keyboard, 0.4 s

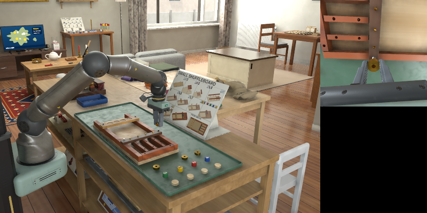R -7 589 1401, 0 100 0, -66 0 75, 25. Base. Camera 693, 0 34 94, 100 0 0

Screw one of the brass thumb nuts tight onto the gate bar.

> d1 f24 x25
